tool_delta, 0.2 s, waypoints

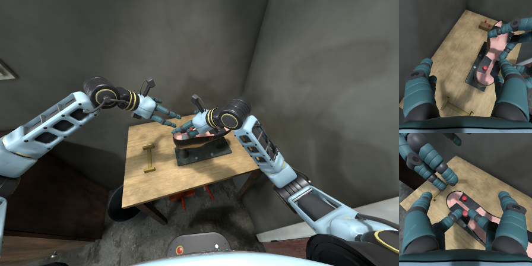R -41 372 368, -61 66 45, 59 -1 81, 112, tips 19 -66 131, 19 66 131, -19 12 130, -19 -13 130. L -133 344 409, 53 70 47, 67 -1 -74, 112, tips 19 66 131, 19 -66 131, -19 -66 131, -19 66 131. Base. Head -5 49. Camera 598, 0 75 66, 100 0 0

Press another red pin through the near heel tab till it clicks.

R493500506500500500499t500500501i500500500m500495498r500505499 L515523524t500500500i500500500m500499500r500500500
